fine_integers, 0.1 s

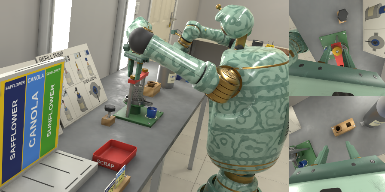R 515 -288 214, 42 -2 -91, -5 -100 0, 56. L 520 99 208, 0 0 -100, 95 -32 0, 37. Base. Camera -173 1468 639, 40 -86 -32, -88 -46 15
51540,-28786,21408,30534,-745,6777,5593,52021,9861,20845,-25509,-18296,3,3716,0,0,0

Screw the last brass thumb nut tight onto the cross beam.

51542,-28781,21407,30534,-744,6775,5593,52086,9850,20887,-25743,-17958,10,2116,1,-20,-1
